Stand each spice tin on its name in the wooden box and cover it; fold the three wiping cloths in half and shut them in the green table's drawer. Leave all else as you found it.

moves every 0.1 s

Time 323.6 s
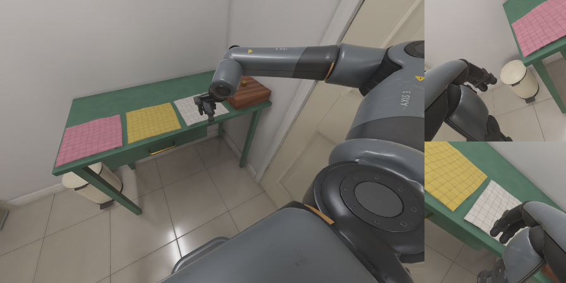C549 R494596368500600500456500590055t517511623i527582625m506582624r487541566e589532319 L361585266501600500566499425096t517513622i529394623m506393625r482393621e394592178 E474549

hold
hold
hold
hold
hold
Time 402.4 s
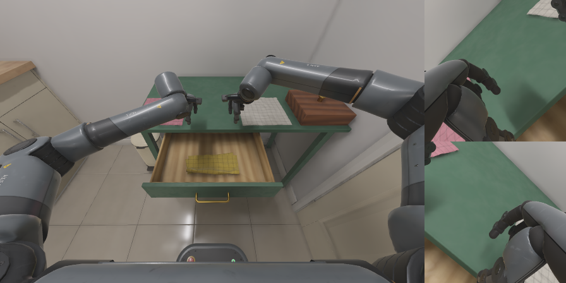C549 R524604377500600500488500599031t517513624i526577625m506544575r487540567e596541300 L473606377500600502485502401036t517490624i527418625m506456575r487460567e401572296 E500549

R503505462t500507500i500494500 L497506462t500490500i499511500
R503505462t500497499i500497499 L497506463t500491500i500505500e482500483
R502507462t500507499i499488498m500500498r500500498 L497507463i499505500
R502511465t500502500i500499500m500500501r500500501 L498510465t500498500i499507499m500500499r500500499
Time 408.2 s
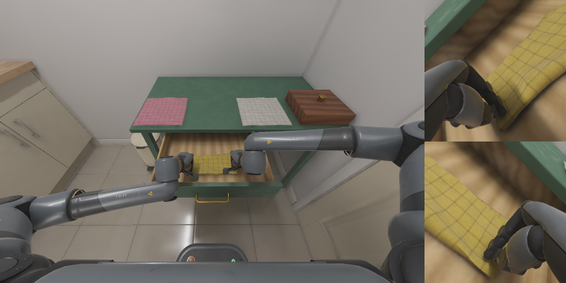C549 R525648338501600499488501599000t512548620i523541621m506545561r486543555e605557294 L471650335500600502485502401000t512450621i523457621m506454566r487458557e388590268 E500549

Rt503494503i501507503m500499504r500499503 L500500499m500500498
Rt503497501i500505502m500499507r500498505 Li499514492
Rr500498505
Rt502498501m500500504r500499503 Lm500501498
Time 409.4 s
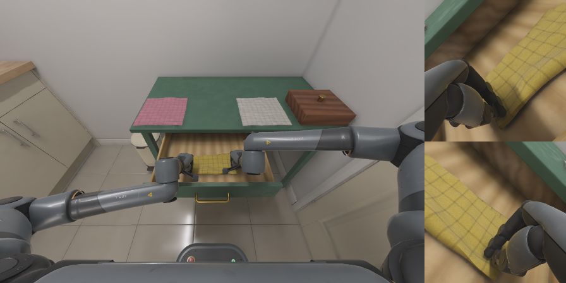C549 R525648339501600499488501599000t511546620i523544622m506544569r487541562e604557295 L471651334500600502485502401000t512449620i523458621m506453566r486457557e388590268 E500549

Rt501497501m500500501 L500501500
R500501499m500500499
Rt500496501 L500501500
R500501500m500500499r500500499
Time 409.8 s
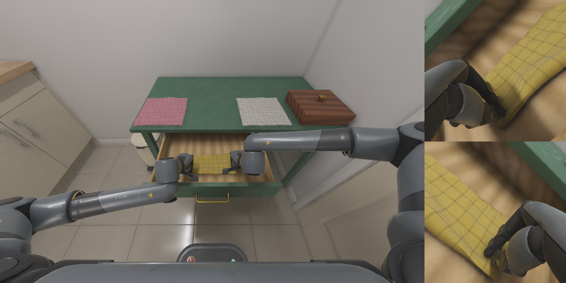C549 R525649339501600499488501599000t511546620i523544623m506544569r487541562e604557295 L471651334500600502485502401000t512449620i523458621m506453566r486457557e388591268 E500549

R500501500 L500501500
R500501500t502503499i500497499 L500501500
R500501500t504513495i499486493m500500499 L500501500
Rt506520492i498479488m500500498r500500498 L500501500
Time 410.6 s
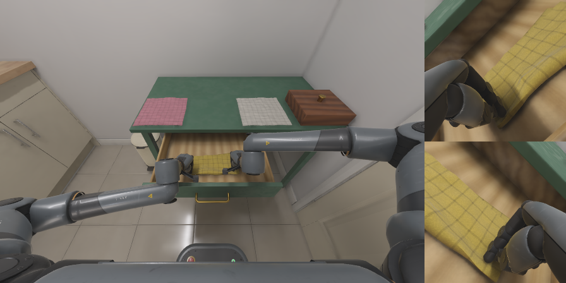C549 R525650339501600499488501599000t511551618i523536618m506545567r487542558e604558295 L471651334500600502485502401000t512449620i523458621m506453566r486457557e388591267 E500549

R500501503m500500497r500501499 L499501497
R499501503t507513495r500501499 L499501497
R499501503m500500498 L499501497
R500500503 L499501497
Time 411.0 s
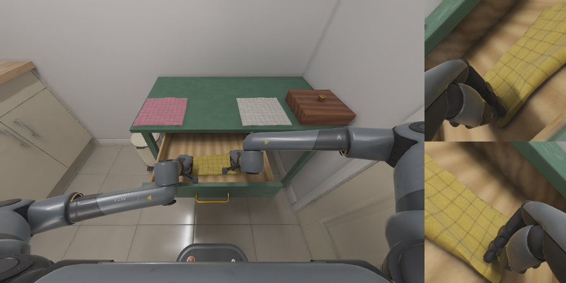C549 R525650340501600499488501599000t511551618i523536618m506546565r486543557e603558295 L471651333500600502485502401000t512449620i523458621m506453566r486457557e387591267 E500549

Rt508513494i499489493
hold
R500500500 L500501500
hold
L500500500t507483492m500501499
L500498500t506491496i499506496m500501500r500501501
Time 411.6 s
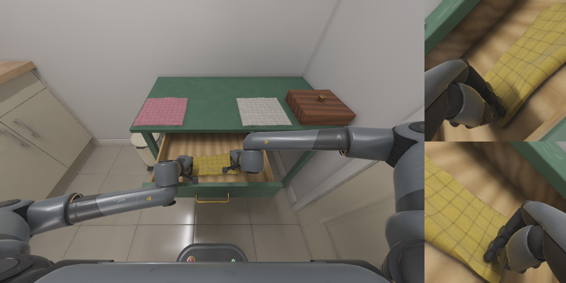C549 R525650341501600499488501599000t512552618i523536619m506546565r486543557e603558295 L471651332500600502485502401000t512449620i523458621m506453566r486457557e387591266 E500549

L499496501t505515503i502484504m500500502r500501505
L499492501t504536504i503468505m500501505r500501507
L500489501501500500500t504541503i503464504m500504506
R500500500 L500488502501499500500t504535503i503467504m500502507r500501505
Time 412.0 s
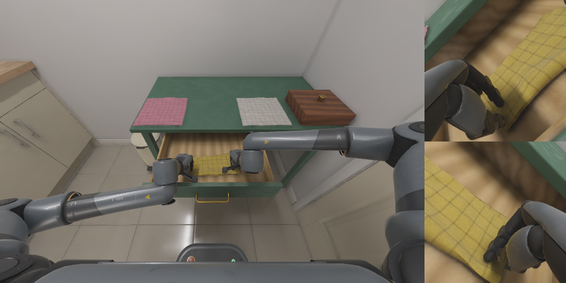C549 R525650341501600499488501599000t512552618i523536619m506546565r486543557e603558295 L471648332500600502485502401014t515475624i525433625m506455570r487458563e387590267 E500549

L499489503500497500500t502517500i502483500r500502504
L499491503500495500500r500501503
L499494503500494500500t500503500
L499496504500493500500
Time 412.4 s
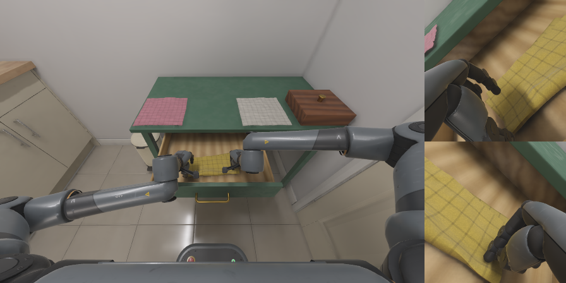C549 R525650341501600499488501599000t512552618i523536619m506546565r486543557e603558295 L470644334500600502491502400039t517492624i527416625m506456575r487460567e387590268 E500549

L499496504500493500500
L499496504499493500500
L499496504499493500500
L499496504500493500500
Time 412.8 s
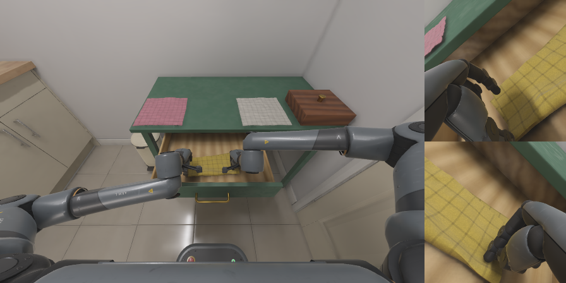C549 R525650341501600499488501599000t512552618i523536619m506546565r486543557e603558295 L470643336500600501502501400039t517492624i527416625m506456575r487460567e389591269 E500549

L499496504500493500500
L499496504500493500500
L499496504500493500500e505501507
L499496504499493500500
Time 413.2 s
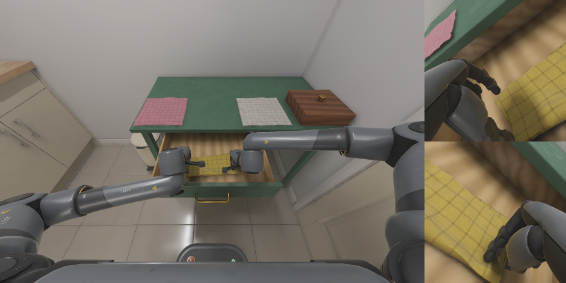C549 R525650341501600499488501599000t512552618i523536619m506546565r486543557e603558295 L469641337500600501513501401039t517492624i527416625m506456575r487460567e391593271 E500549

L499496504499493500500
L499496504500493500500
L499496503500493500500
L499496503500493501500
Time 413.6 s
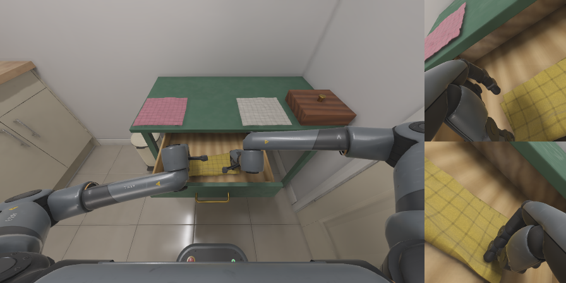C549 R525650341501600499488501599000t512552618i523536619m506546565r486543557e603558295 L469639339500600500524500403039t517492624i527416625m506456575r487460567e394594274 E500549

L499497503500494501500
L499497503500495500500
L499498502
L500499501499499500500
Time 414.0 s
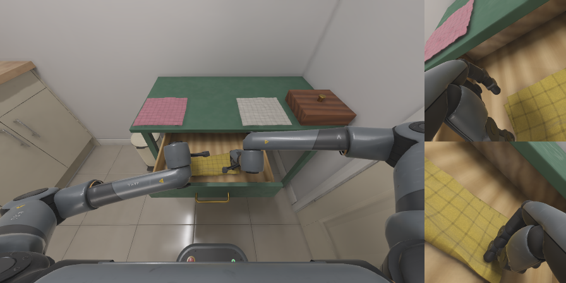C549 R525650341501600499488501599000t512552618i523536619m506546565r486543557e603558295 L468638340500600500531500405039t517492624i527416625m506456575r487460567e395595275 E500549

hold
hold
hold
hold
R500497501 L499500500500499500500
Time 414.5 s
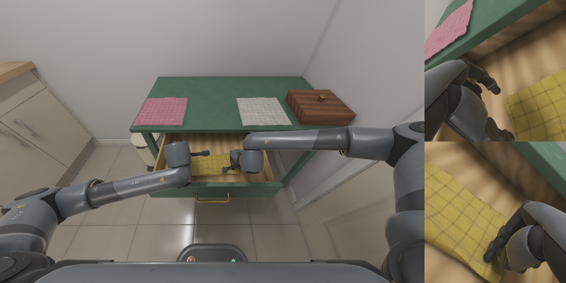C549 R525650341501600499488501599000t512552618i523536619m506546565r486543557e603558295 L468638340500600499531500405039t517492624i527416625m506456575r487460567e396595275 E500549

R500494502 L499501500500498500500
R500491502 L499503500500498500500
R501489503500500501500 L499504500500498500500
R501489506502500501500 L499505500500497499500
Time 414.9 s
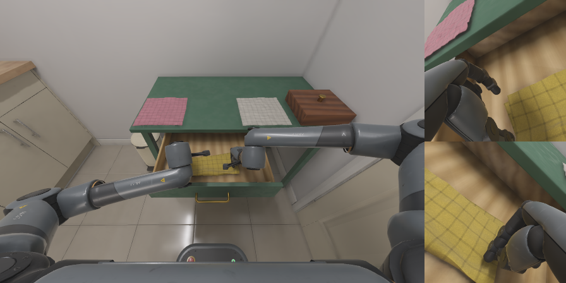C549 R525646342500600500488500599000t512552618i523536619m506546565r486543557e604556295 L468639340500600499535500406039t517492624i527416625m506456575r487460567e396596275 E500549

R502492509504500501500t506502500i500501500 L499505499499496499500
R503496511505500501500m500499501r500499501 L498505500499496500500
R504499513506499501500t506502501i500501501m500498502r500499502 L498505500499496500500
R505501514507499501500t507508497i500494497m500500498r500500499 L498505499499496500500
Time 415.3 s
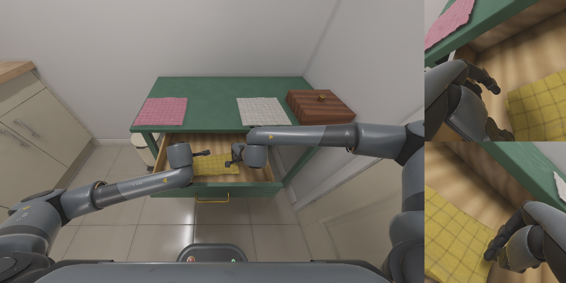C549 R527644348498600508487492599000t512550620i523539620m506545566r487542558e605556294 L467642340501600498540498409039t517492624i527416625m506456575r487460567e397598275 E500549

R504501513507500501500t505501500i500501500r500501498 L498505500499496500500
R504501513507500501500t504491504i501511503m500500499r500500499 L499505500500496500500
R503501513507499501500t504494504i501509503m500498504r500499504 L498505500500496499500
R504501513507499501500 L498505500499497499500
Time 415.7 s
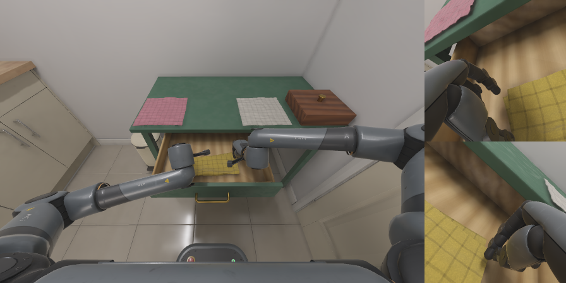C549 R528645354497598519486481597000t512549621i523540620m506545566r487542558e606557293 L466644340502600497546497411039t517492624i527416625m506456575r487460567e398599274 E500549

R504501513507499501500t503495502r500499504 L499505500499497500500
R503502512506500500500 L499504500500497500500
R501504511t502495502m500499502 L499504500500497500500
R500505508501500500500 L499503500499497500500e501499502
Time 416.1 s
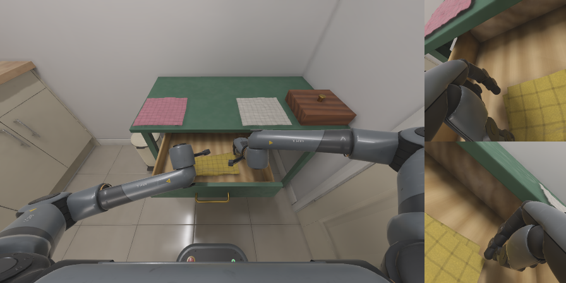C549 R529646360496597525486475596000t512549621i523541620m506544567r487541561e606560293 L466646340502600496550496413039t517492624i527416625m506456575r487460567e399600274 E500549

R500504506t501495502 L499502500
Rm500500502
R501501500t501495501
Rt500495501 L500500499
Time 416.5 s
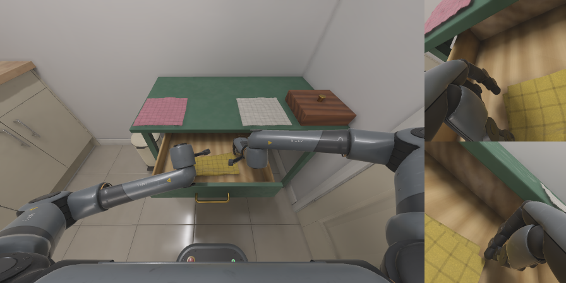C549 R529647361496597525486475596000t511549621i523541620m506544567r487541561e605561294 L466646340502600496551496414039t517492624i527416625m506456575r487460567e399600275 E500549

R500500500i501507503
hold
Rt500495502
Rt499495502
R499499500
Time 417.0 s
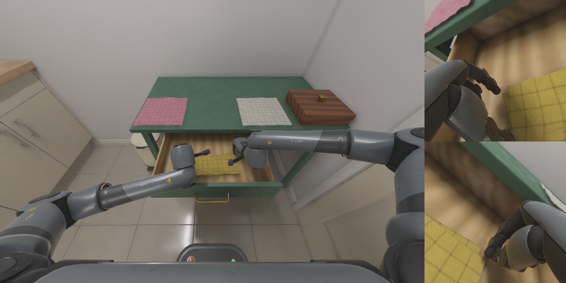C549 R529647361496597525486475596000t510547621i523543621m506544568r487541561e605561294 L466646340502600496551496414039t517492624i527416625m506456575r487460567e399600275 E500549

Ri500506503
hold
Rt500498500
hold
R501501500 L500501500
R501503498 L500504500
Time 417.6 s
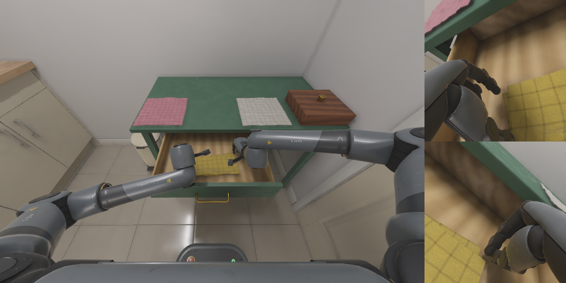C549 R529647361496597525486475596000t510545622i523547623m506544568r487541561e605561294 L466647340502600496551496414039t517492624i527416625m506456575r487460567e399600275 E500549

R501504497 L500507500
R501504497 L499507499
R500504497e502509496 L499506499
R500505496i500501500e507519489 L499507499
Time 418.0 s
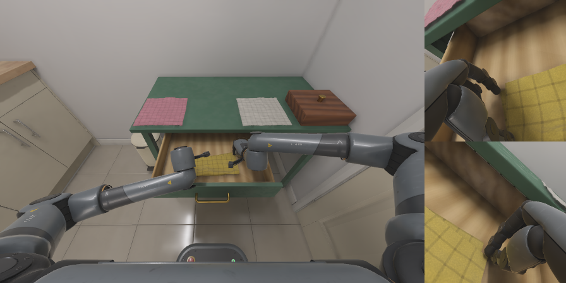C549 R529649359496597525486475596000t510545622i524547623m506544568r487541561e606563293 L465650340502600496551496414039t517492624i527416625m506456575r487460567e400601274 E500549

R502504497e508520487 L500505499
Rt501500501 L500502500
Rt503508498i499489496 Lt500499500
Rt505517493i498480490m500500499r500500499 Lt501493500i500506500m500500499r500500499
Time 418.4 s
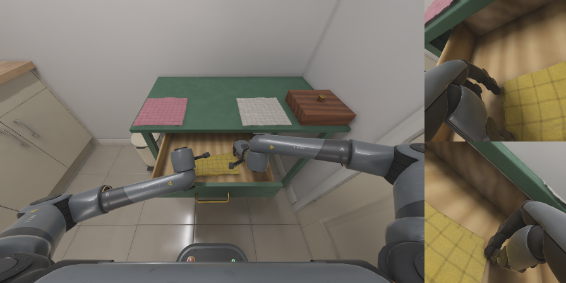C549 R530650359496597525486475596000t510546622i523544622m506544569r487541561e608568290 L465651340502600496551496414039t517492624i527416625m506456575r487460567e399601274 E500549

Rt506521490i498478487m500500497r500501498 Lt501488499i499511499m500500497r500500497
Rt507519491i499483489m500500497r500500497 Lt501486499i499514499
Rt507515492i499488492m500500497r500501497 Lm500500497r500500497
Rt507514494i499490494 Lt500494499m500500497r500500497
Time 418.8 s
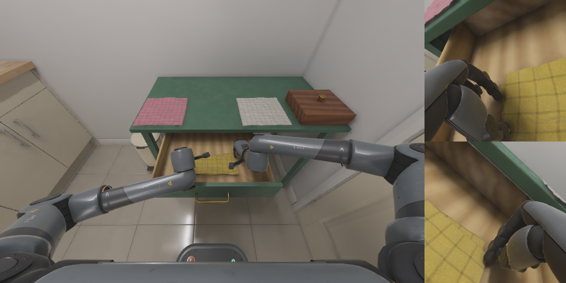C549 R530650359496597525486475596000t511552619i523535618m506546567r487542558e608568289 L465651340502600496551496414018t518478623i526430624m506456571r487459564e399601273 E500549

Rm500500498r500501498 Lt499507500i501493500m500500503r500500503
R499500500t506508497i500497498m500500497r500501498 L500501500t499516501i501486501
R499501501t504491504i501513506r500501498
R500501501t503489504i501515507m500498500r500499502 L500502499i501492500
